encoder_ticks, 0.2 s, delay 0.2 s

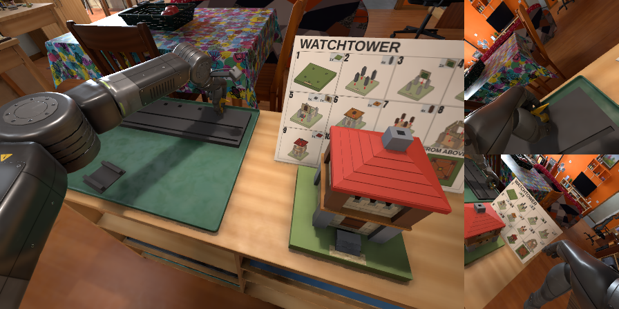R joints 150 81 -77 100 -79 104 -169, 429 -431 307, 0 0 -100, 98 22 0, 96, tips 15 -12 123, 21 106 124, 4 106 125, -13 107 122, -28 104 102. L joints 114 22 -98 51 81 -53 27, 794 171 34, 0 1 -100, -99 13 0, 15, tips 15 -26 124, 15 -68 125, 6 -44 74, -10 -40 66, -21 -39 60. Torso joints 88. Base. Camera 251 15 421, 65 16 -74, 17 -98 -6
3753,2974,1167,3185,1149,3228,124,96,15,-12,123,21,106,124,4,106,125,-13,107,122,-28,104,102,3342,2296,929,2625,2973,1440,2352,15,15,-26,124,15,-68,125,6,-44,74,-10,-40,66,-21,-39,60,88,0,0,2048

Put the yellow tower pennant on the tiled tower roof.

3753,2974,1167,3186,1149,3228,124,96,15,-12,123,21,106,124,4,106,125,-13,107,122,-28,104,102,3343,2296,929,2626,2973,1440,2353,3,15,-35,125,16,-61,125,6,-44,74,-10,-40,66,-21,-39,60,88,0,0,2048
